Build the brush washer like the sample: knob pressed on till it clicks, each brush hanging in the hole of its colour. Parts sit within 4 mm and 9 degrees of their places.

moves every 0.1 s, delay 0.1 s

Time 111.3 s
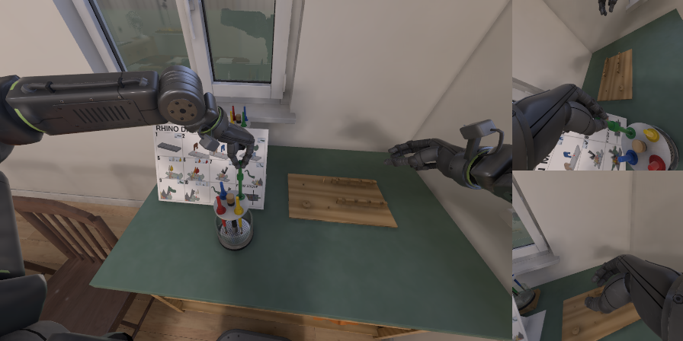C544 R574565327444565552568500573026t513520605i520559606m505559605r492534556l482533550e627550226 L489576333496600500416496446001t513469605i519458605m505453607r492465552l482466546e400531298

L496539492504500496500l500500499
L498534494
L499526497t499495499m500505498
L500515498t500498500m500502500
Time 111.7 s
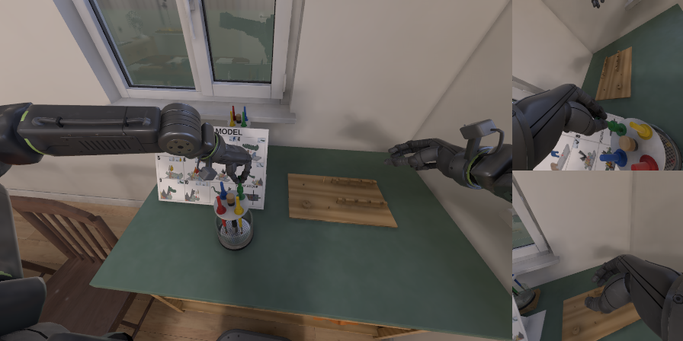C544 R574565327444565552568500573026t513520605i520559606m505559605r492534556l482533550e627550226 L488589331500600504416503446001t513469605i519458605m505453607r492465551l482466546e396538297

Lt500501500i500499500m500499500l500500501
Li500498500m500499500
Lt500502499i500497500m500498499
Lt500502499i500497500m500498499
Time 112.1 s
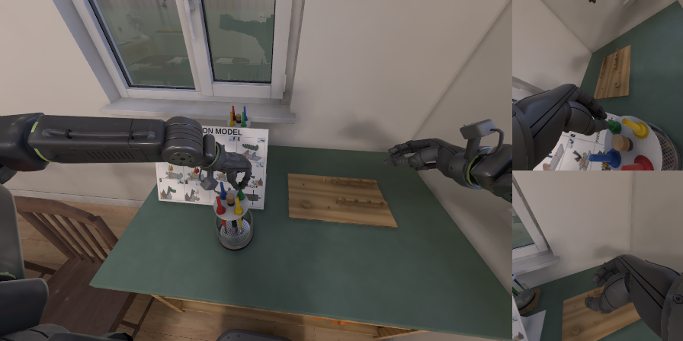C544 R574565327444565552568500573026t513520605i520559606m505559605r492534556l482533550e627550226 L488592330500600505416503446003t513470605i519457605m506452607r492465551l482466546e396539297

L499497499t500505499i500493500m500494499r500500501
L499488499t500507500i500490500m500493499r500500502l500500501
L499477499t500501500i501495500m500499499r500500503
L498472498500503500500t500504500i501493500m500496499r500500502l500500501e499487495
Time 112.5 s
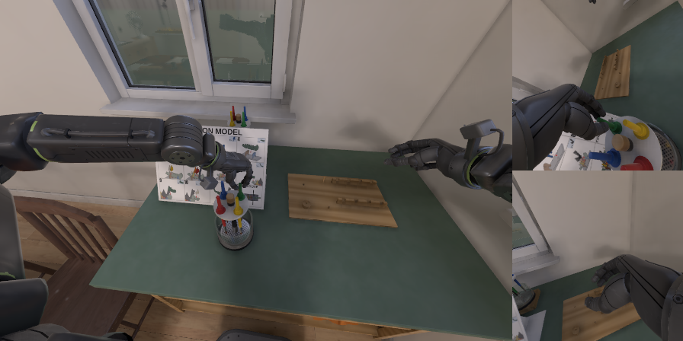C544 R574565327444565552568500573026t513520605i520559606m505559605r492534556l482533550e627550226 L488590330500600505416503445016t513476604i519449605m506446606r492465552l481466547e396538297

L496474497499507500500t500504500i500494501m500496500r500501503l501501503
L494483496499510500500
L493492495499513500500
L493499495499514500500
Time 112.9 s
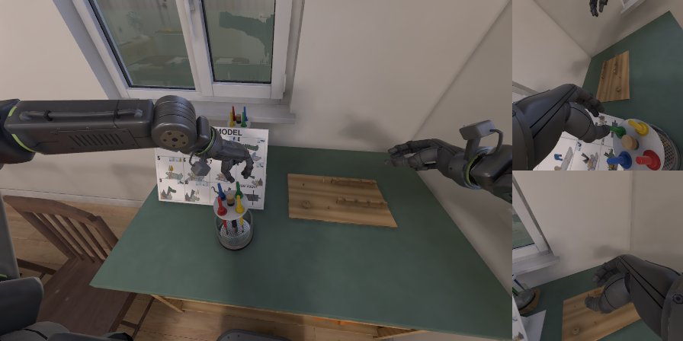C544 R574566327444565552568500573026t513520605i520559606m505559605r492534556l482533550e627550226 L487582330501600504412502453024t513479604i520442606m506442605r492466555l482467550e394536295

L492501495499514500500
L493502495499514501500
L492502494499515501500
L493502494498515500500
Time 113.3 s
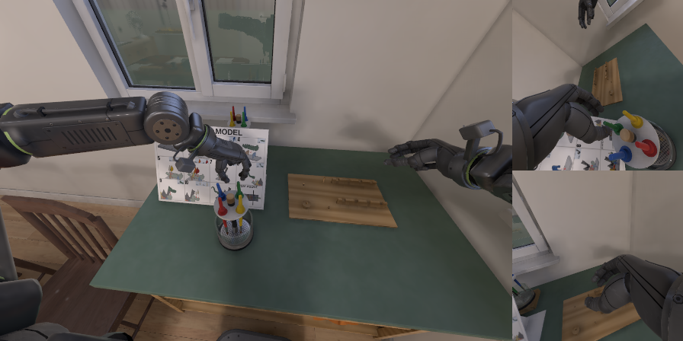C544 R574566327444565552568500573026t513520605i520559606m505559605r492534556l482533550e627550226 L485583328501600503406502466025t513480604i519442606m506442605r492466555l482467550e393538294

L493502494498515500500
L493502494498514500500
L493502495499513500500
L494505496499510500500
